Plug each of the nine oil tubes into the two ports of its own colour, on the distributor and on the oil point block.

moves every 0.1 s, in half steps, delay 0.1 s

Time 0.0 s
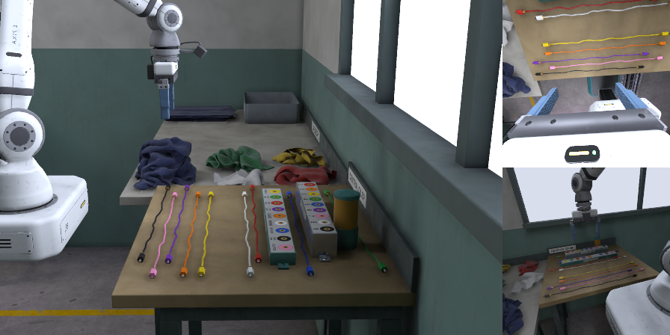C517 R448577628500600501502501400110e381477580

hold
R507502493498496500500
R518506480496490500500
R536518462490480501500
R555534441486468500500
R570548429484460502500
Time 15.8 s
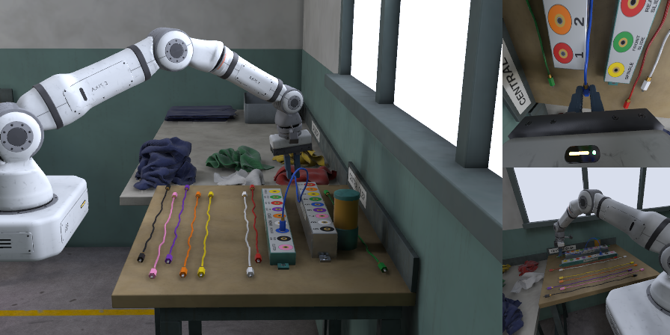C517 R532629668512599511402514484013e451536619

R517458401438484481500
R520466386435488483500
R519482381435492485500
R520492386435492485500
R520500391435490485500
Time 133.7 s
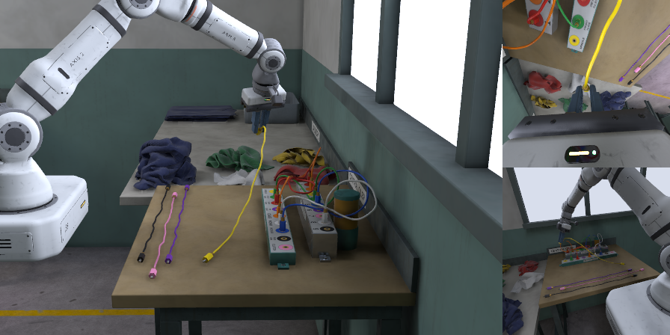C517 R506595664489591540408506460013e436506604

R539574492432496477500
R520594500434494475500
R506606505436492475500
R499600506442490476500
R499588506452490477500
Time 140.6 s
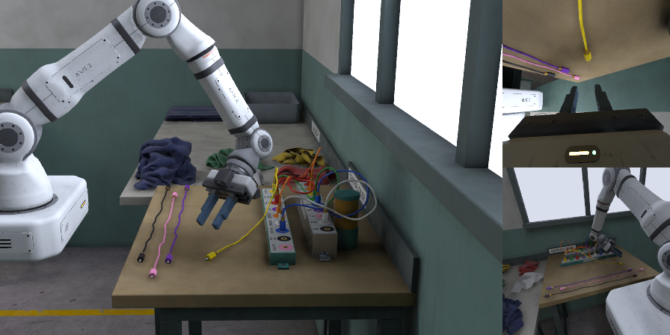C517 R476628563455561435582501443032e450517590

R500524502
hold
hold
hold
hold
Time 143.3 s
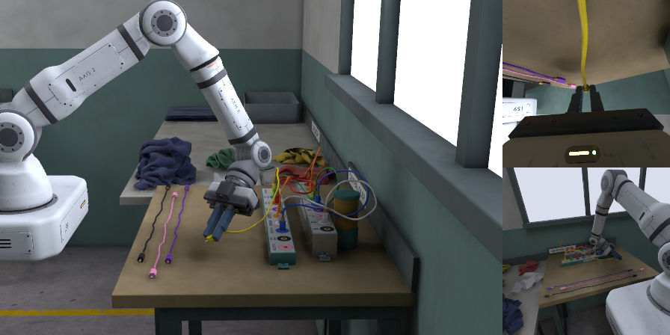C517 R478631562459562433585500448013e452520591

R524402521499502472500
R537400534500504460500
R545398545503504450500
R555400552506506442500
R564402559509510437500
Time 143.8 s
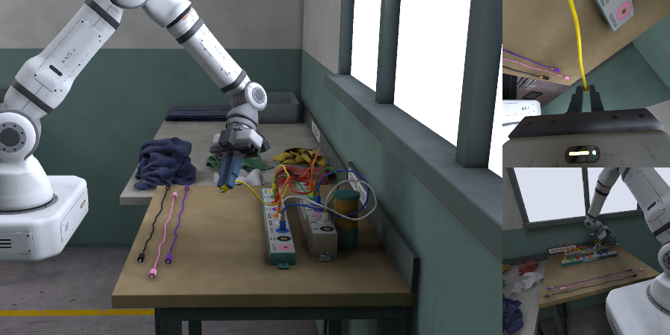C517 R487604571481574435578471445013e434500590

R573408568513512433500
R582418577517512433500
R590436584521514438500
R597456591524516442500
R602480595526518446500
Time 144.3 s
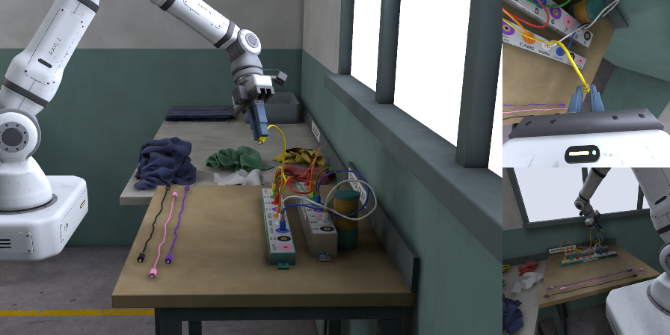C517 R509582592522582447543443429013e420491592

R602502595530520449500
R599530593535524451500
R589558586539528456500
R576584579542532462500
R563602567544532468500
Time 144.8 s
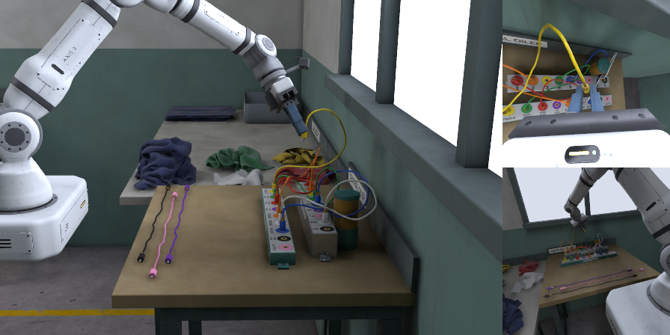C517 R534589617548580464499459409013e430500601

R550610558541530474500
R537608550538530480500
R520600540534524486500
R503586530527518489500
R482566518517510494500
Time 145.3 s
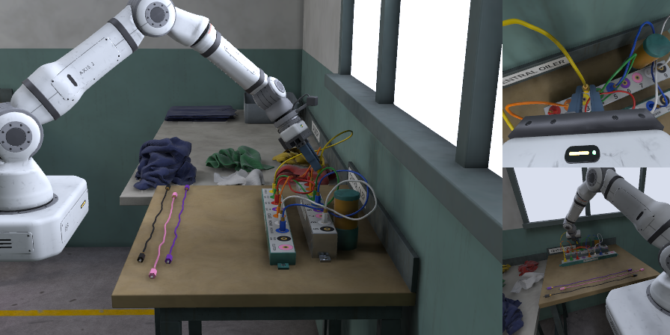C517 R545615631556580478468496405013e443516609

R471544509
R478522502
hold
hold
hold
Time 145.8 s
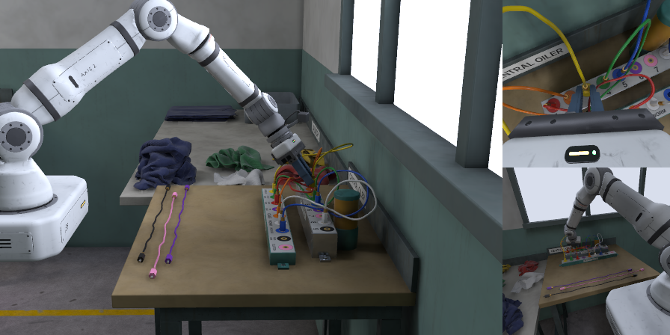C517 R541623633557580480466501406013e444518611

R498500500
hold
R500500500
R502502498
R504506498
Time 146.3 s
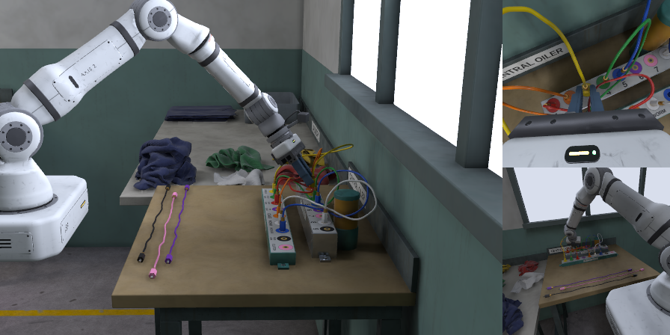C517 R541624633557580480466501406013e444518611

R502508498498498500500
R500508500
R500508500
R500510500
R500516500502500502500
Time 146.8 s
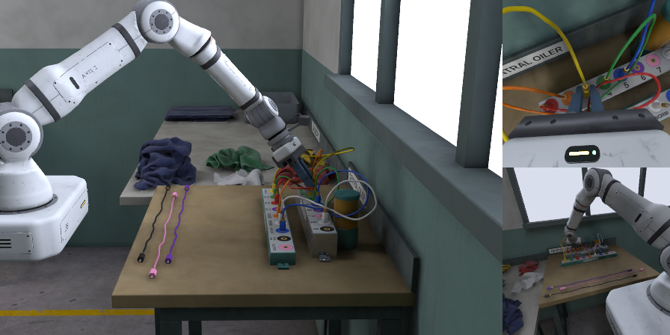C517 R541626632557580480467500406013e445520611

R498524500
R498534500502500504500
R498542500501500506500
R498552500501500508500
R498560500503500510500
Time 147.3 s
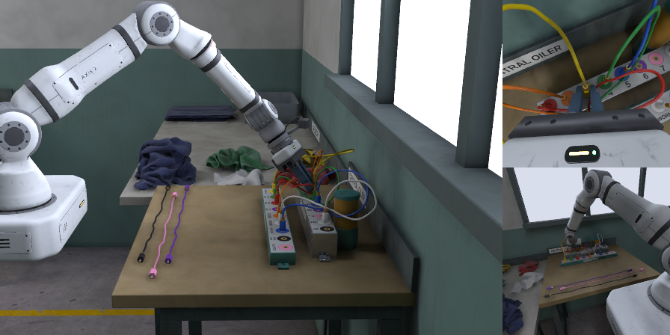C517 R541628632557580480466501406013e446521612

R496554500
R498550500
R498526500499500508500
R498502500498500504500
R498496500
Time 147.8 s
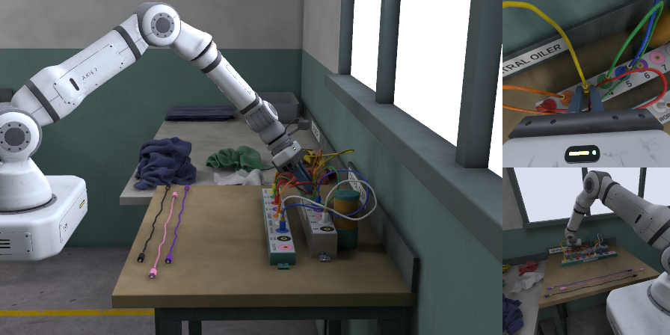C517 R542628632557579480466501406013e446522612

hold
R498496500500500500500
hold
hold
R498496500500500500510
R498496500500500500509
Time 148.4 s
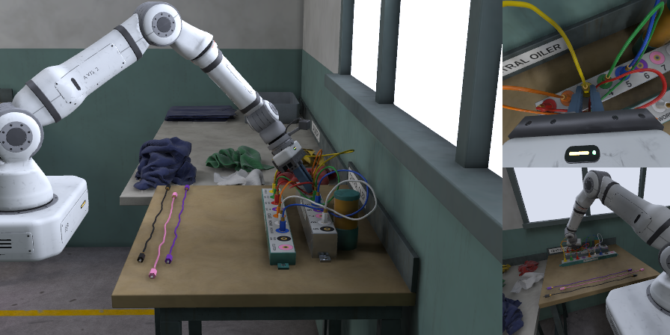C517 R542628632557580480466500406013e446521612

hold
hold
R498498500
R487482505
R473458509504502500500
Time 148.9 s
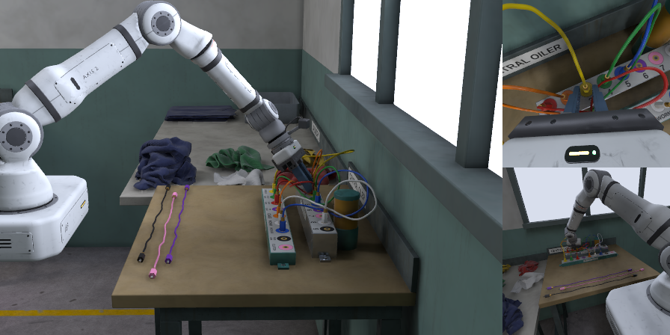C517 R541627632556580480466500406022e445521612

R464430512510508503500
R461408512516512504500
R460394514522514504500
R458388516527516507500
R451386521533516512500
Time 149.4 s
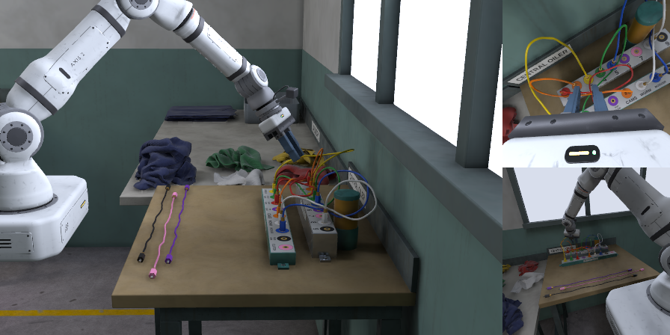C517 R531605636553584486457512410022e434506608

R442394530537514514500
R425422544542512523500
R409458559545510533500
R400498570544506541500
R395530575541502545510
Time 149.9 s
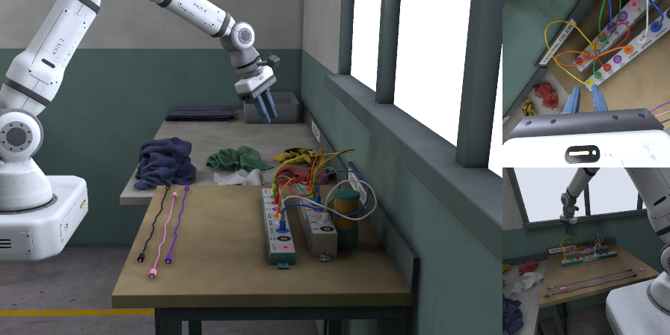C517 R511584648534593514442532425022e418492599

R395554577539502546500
R397566577537502548500
R399574576537504550500
R402576572539510550500
R406578566539514548500
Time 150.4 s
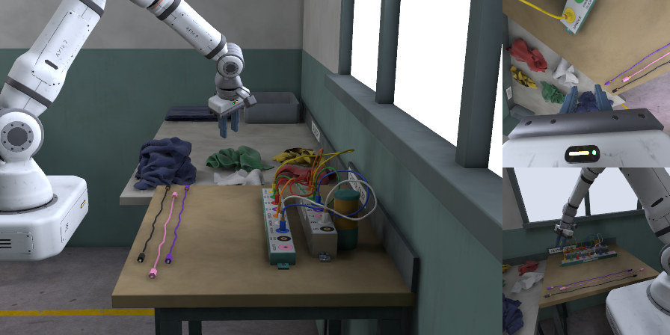C517 R483600668494588547426528439032e420494602

R411580563537518548500
R417586558535526546500
R426588552532532544500
R435586543526532535500
R444580536519532526500
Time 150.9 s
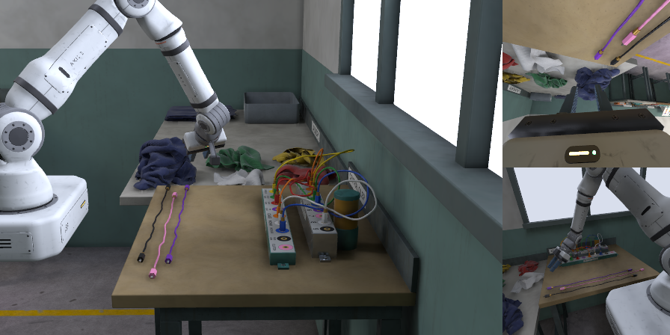C517 R461621684477562575407509465032e431506611

R459566526512524517500
R474546513507514511500
R489524505
R498508502500502502500
hold
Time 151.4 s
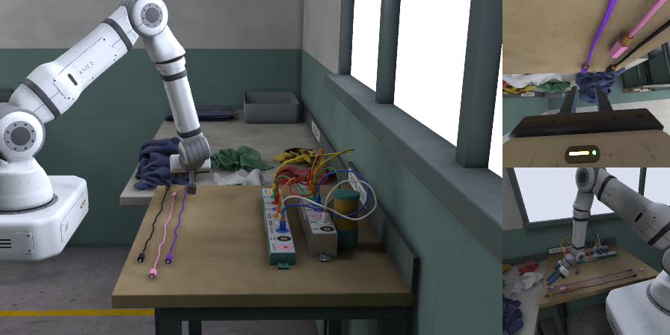C517 R454634689483553583402500480032e437517620

hold
R500516498500496498500
R498532498500494498500
R500536500500496500500
R500532500
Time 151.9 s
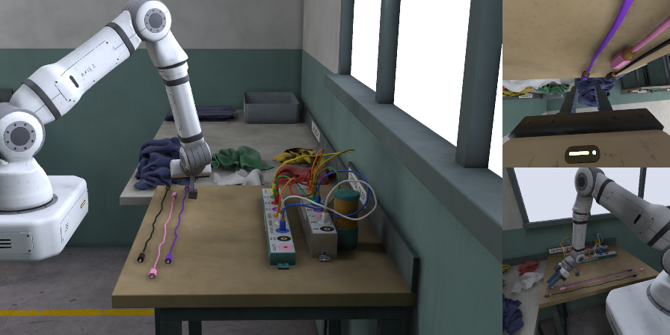C517 R453639689481553583403500478032e438520622

R500524498
R500516500
R500508500
R498502500
hold
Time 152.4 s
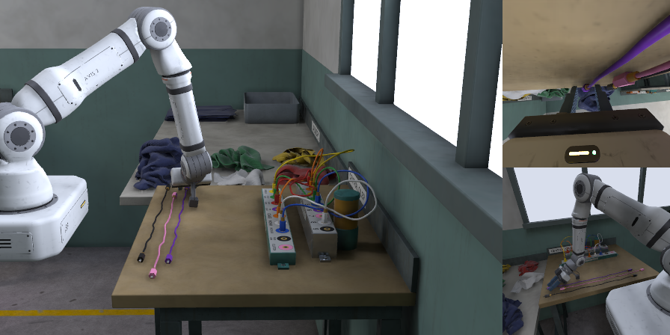C517 R453643689481553583403500477032e441525623

R500500500500500500468
R500500500
hold
hold
hold
hold
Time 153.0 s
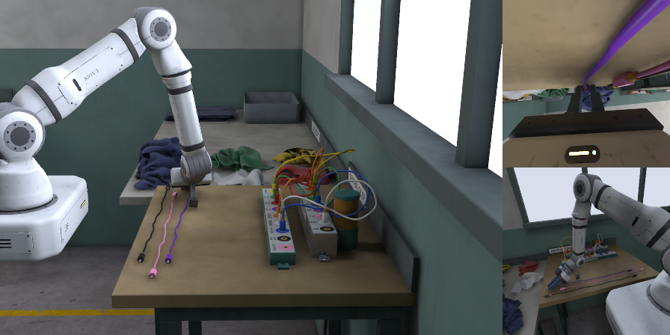C517 R453643689481553583403500477013e441525623

hold
hold
R503482494500498500500
R508462483496494500500
R516444462490486497500
R524432442485478492500
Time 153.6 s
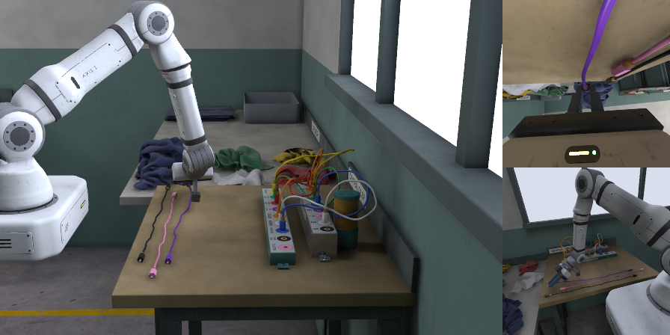C517 R454640687479554582403500476013e440521621

R534424423477472486500
R541420414470470481500
R548420409465470474500
R554422407459472465500
R564426406456478461500
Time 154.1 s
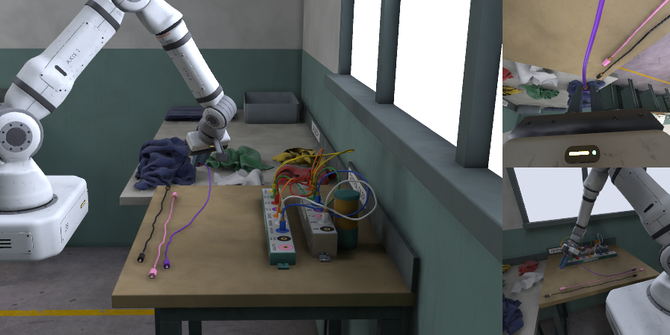C517 R465617664472577557414507450013e431502605

R576428406452482457500
R588434407453486455500
R598438412453488453500
R601448418453490453500
R600460428453490453500
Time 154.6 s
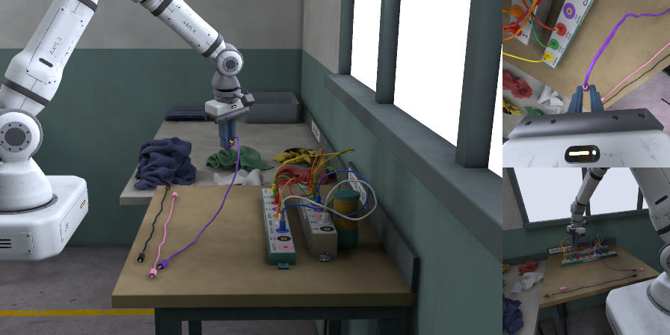C517 R488599639504599517427514433013e417490596

R589484443452486457500
R573512462452482463500
R554548482455478469500
R541576494460474476500
R533590495473480485500
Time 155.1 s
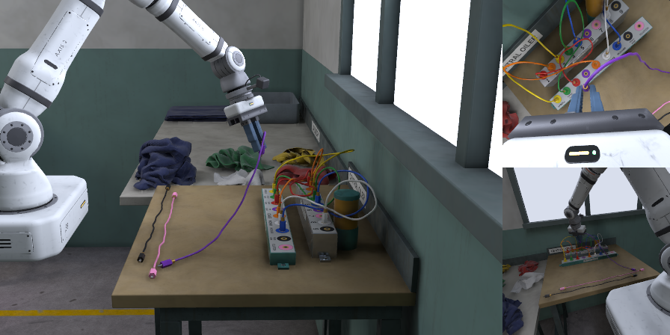C517 R508602628538590480443505418013e420493601

R529594493485488492500
R527592489
R524586486498498498500
R519570488
R515552492502498500500
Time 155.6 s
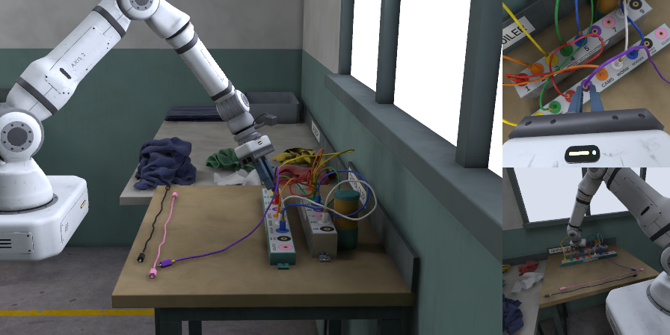C517 R515625625544586474450499413012e434507609

R509528495
hold
R498500500
hold
hold
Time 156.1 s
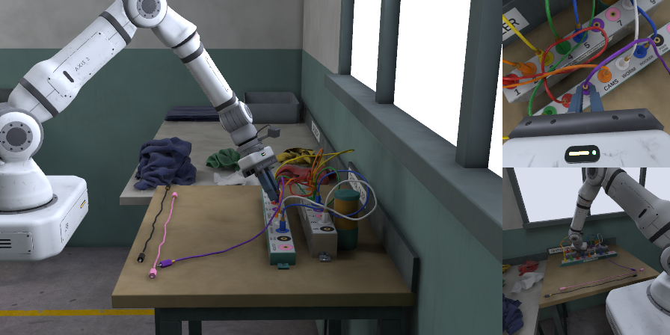C517 R517632624545586475451500413012e438511610

R502502498
R502506498
R502508498
R502506500
R500506500
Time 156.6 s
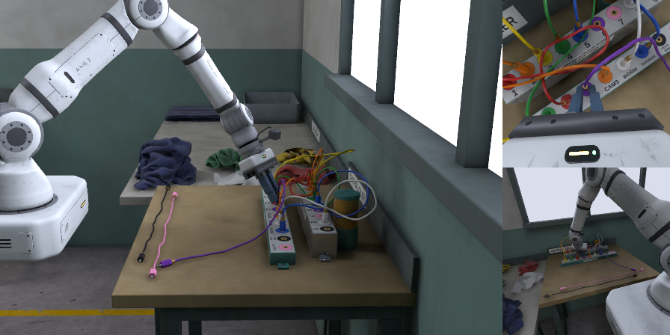C517 R518633624544586475451500413012e439512610

R500508500
R500514500
R500518500
R500524502500500502500
R498530502502500504500
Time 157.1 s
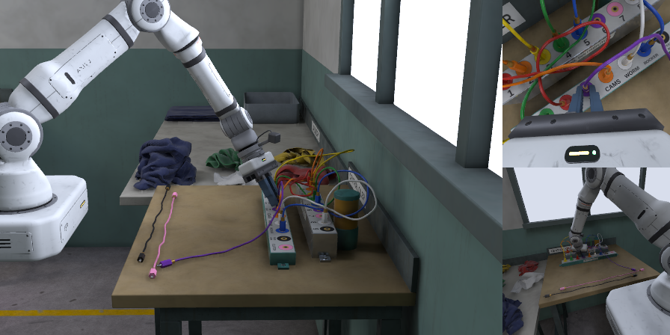C517 R518635624545586475450500413011e440514611

R498536502503500506500
R498538502
hold
R498534502
R500516500503498506500
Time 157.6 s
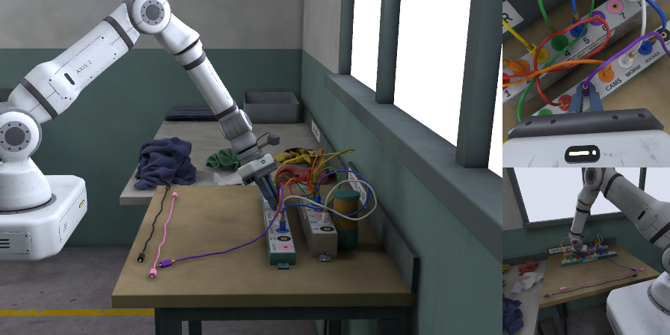C517 R518637624545585474450500414011e441515612

R500500500502498502500
R500496500
hold
R500496500500500500500
hold
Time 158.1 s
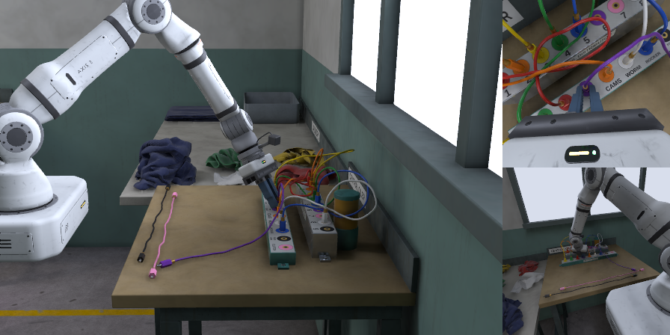C517 R518637624545586475450500413011e440514611

R500500500
hold
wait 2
R500500500500500500510
hold
hold
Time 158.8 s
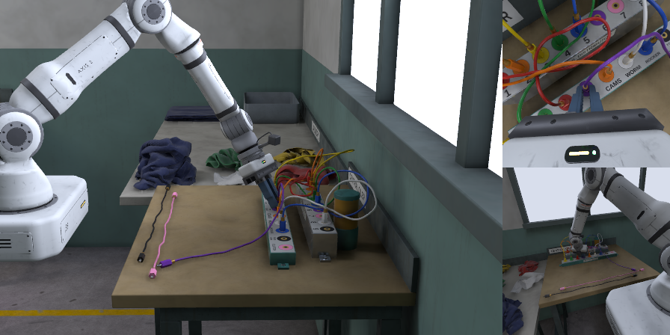C517 R518637624545586474450500413013e440514611

hold
R498498500
R491480505
R483458510498498500500
R481428510492492501500
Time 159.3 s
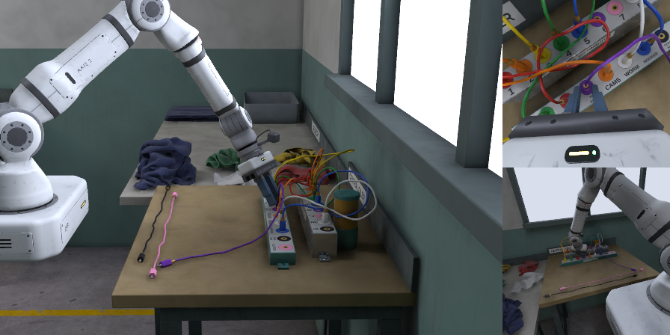C517 R517634625545586474451500413021e439513611

R485402506486486500500
R492386503484482502500
R496378500481480504500
R495374493477476510500
R488374483474474515500
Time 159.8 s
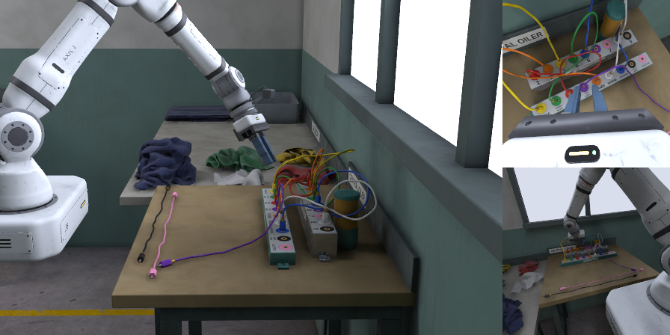C517 R513605625547583470465486407021e426499607

R468400460471474527500
R446438438468474539500
R430482418468476551500
R418516405472480559511
R412540400475486562500
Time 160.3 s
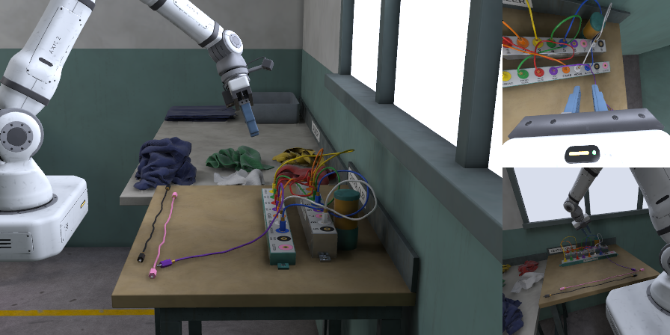C517 R500587610527586457499455411021e415490598

R410554400481490564500
R410562402487494567500
R412564402491496567500
R412564404497500570500
R412564406502504571500
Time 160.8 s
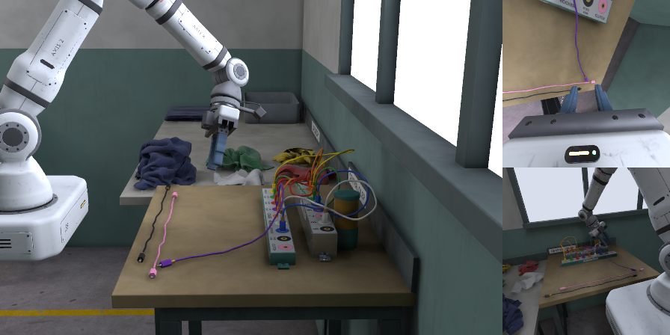C517 R476602584479582446536455418032e422492593

R415564408509510569500
R421564413513514566500
R431562426516516556500
R444556440517516546500
R462546458513512532500
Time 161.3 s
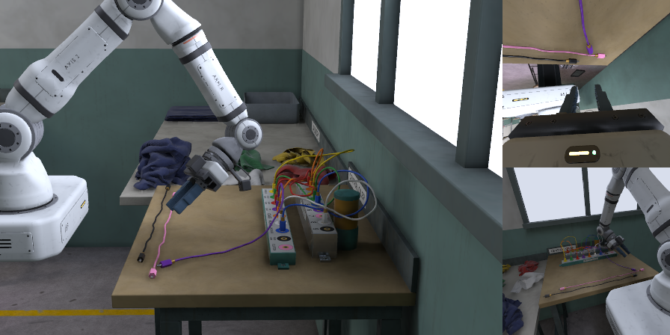C517 R455619562431560460543490410032e442506582

R478536478508508517500
R491522491
hold
hold
hold
R505514487500498500500
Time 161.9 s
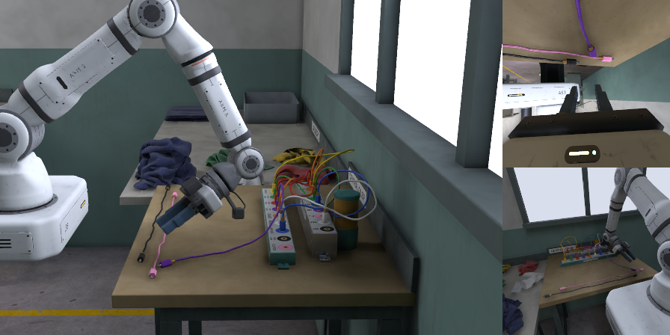C517 R451625557422553467539500408032e450514575

R509532475
R508544479
R505550488
R503546494500498500500
R500540498
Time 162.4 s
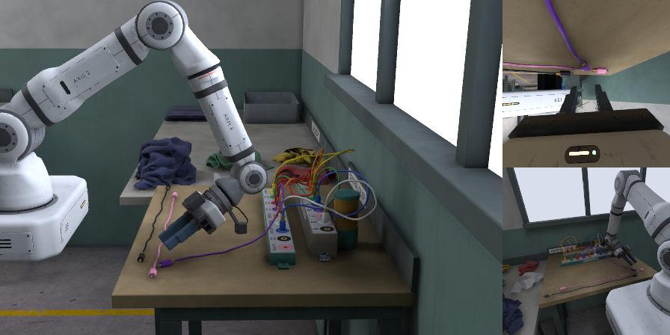C517 R453634553422553466540500408032e455521573

R500532500
R500526500
R500520500
R498516500
hold
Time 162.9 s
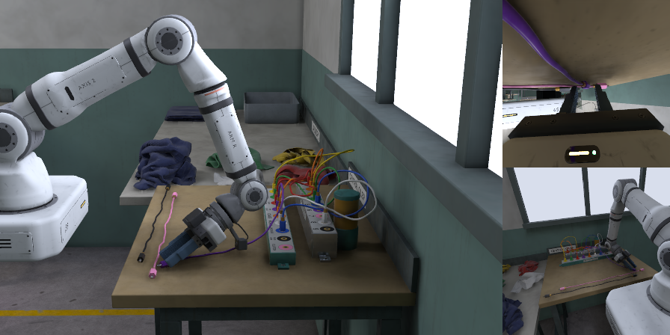C517 R453643553422553466541500409032e459528573

hold
R500500500500500500467
hold
hold
hold
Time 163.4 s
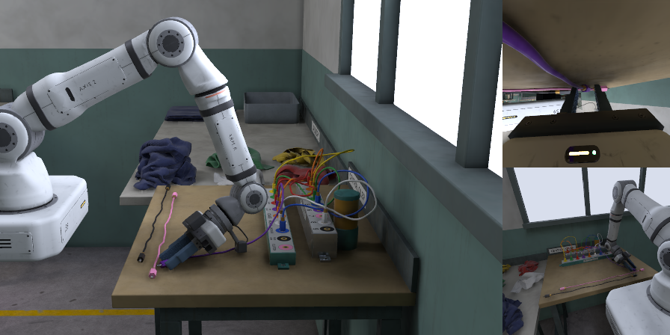C517 R453644553422553466541500409026e460529573

hold
hold
hold
hold
R502478502500500498500
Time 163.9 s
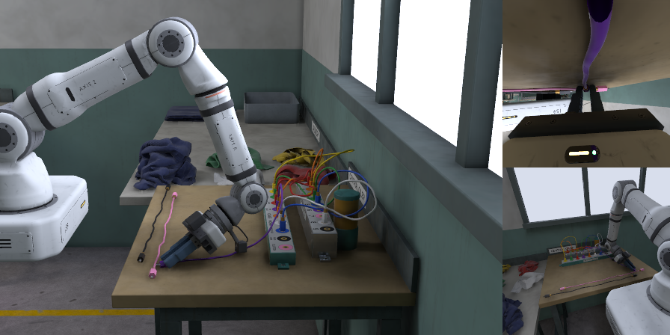C517 R453644553422553466541500409013e460529573

R507456507503502494500
R522438518512502485500
R539430530521502474500
R552424540526502465500
R560418545528500461500
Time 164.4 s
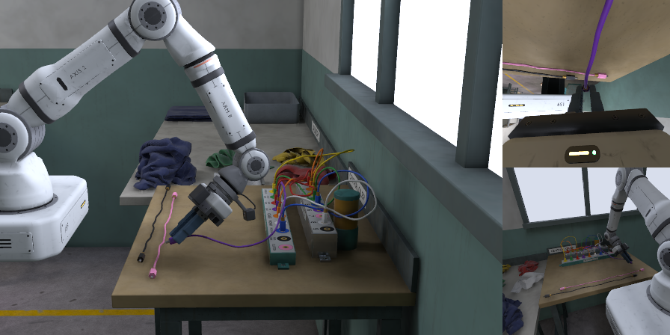C517 R460630558431567473540504408013e451515573

R567414549529498457500
R573412552529496453500
R579410555531494451500
R582410557531492451500
R590414558532490449500
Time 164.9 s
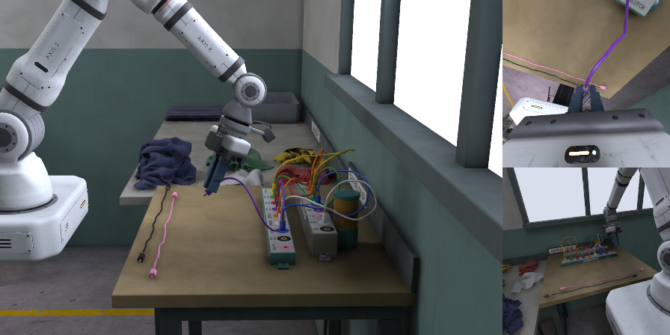C517 R479606572468594495547511412013e428494574

R596422559532490449500
R608438558530488449500
R619456557529488451500
R625488554527490457500
R626520548522492460500
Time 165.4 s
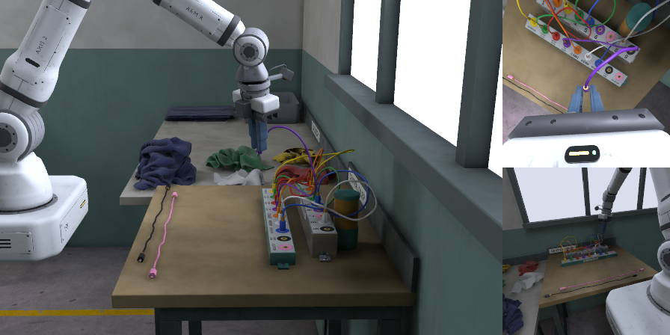C517 R508588588513597521561509421013e418488574

R618548541518494464500
R601566537515498469500
R573586528511500477500
R548598521506502485500
R535598516
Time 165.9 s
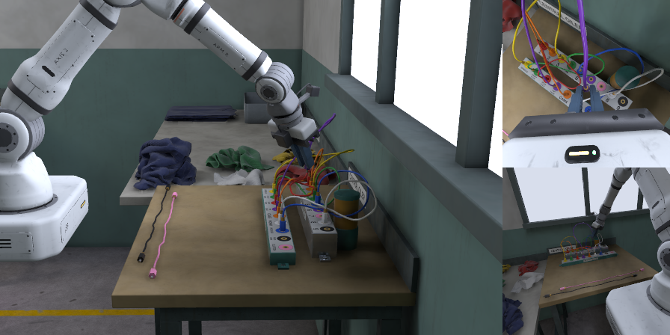C517 R534601597536587534565503424013e435499575

R527590511500502498500
R523574509
R515554506
R508528503
hold
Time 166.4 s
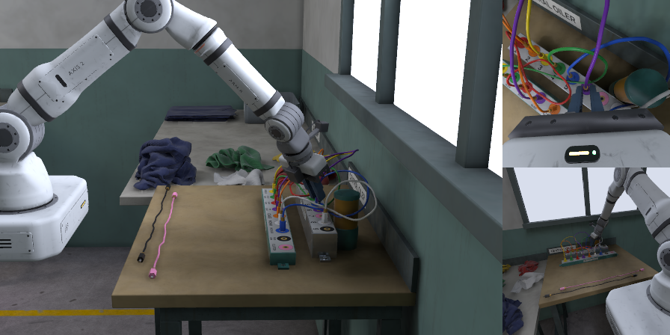C517 R542623600539585534564501423013e448512577

R498500500
hold
hold
R500500500
R502502502
R504506502498498498500
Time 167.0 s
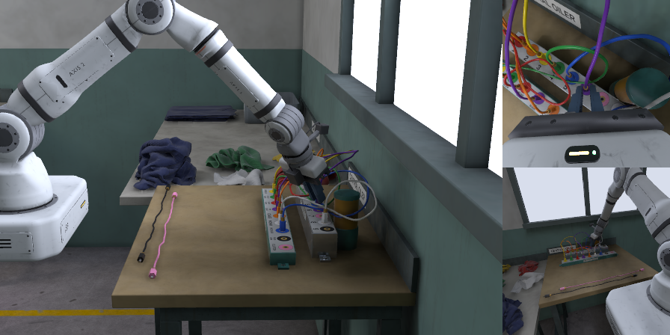C517 R542624600539585534564501423013e449513577

R504506502
R502506502
R500506500
R500508500
R498512500
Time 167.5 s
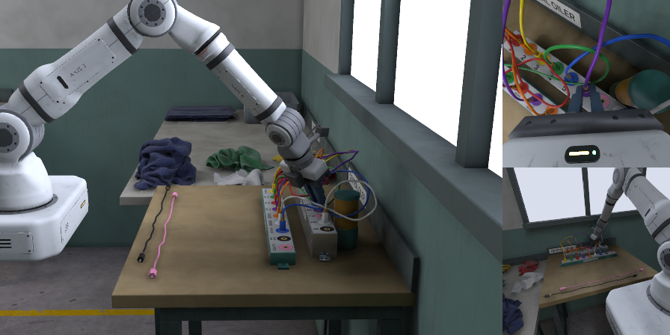C517 R542626601540585534565500424013e450514577

R498518500
R498526500500500502500
R498534500498500504500
R498542500495500506500
R498546500
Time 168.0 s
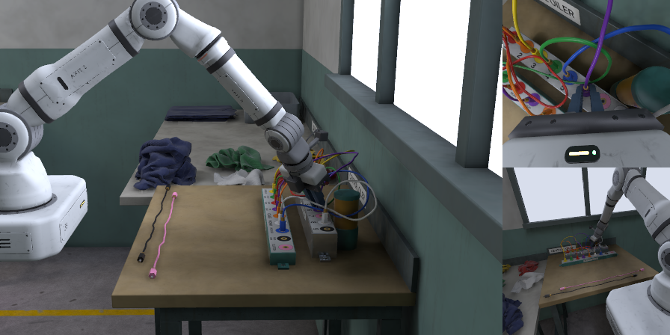C517 R542628601540585534565500424013e451516577

R498550500495500508500
hold
R498536500497500508500
R500510500500500504500
R500498502500500502500
